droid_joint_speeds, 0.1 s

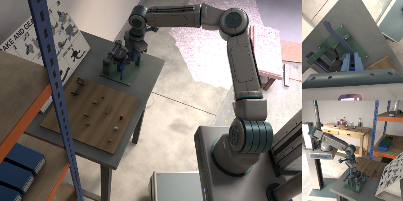R joints 88 63 66 84 -59 71 -49, 425 -465 949, 1 -1 -100, -55 83 -1, 10. Torso joints 554. Base. Camera 512 424 1861, -14 -58 -80, -99 4 14

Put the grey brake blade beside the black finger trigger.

[0.00, 0.01, -0.01, 0.00, -0.01, -0.02, 0.00, 1.00, 0.000, 0.000, 0.000, 0.00]
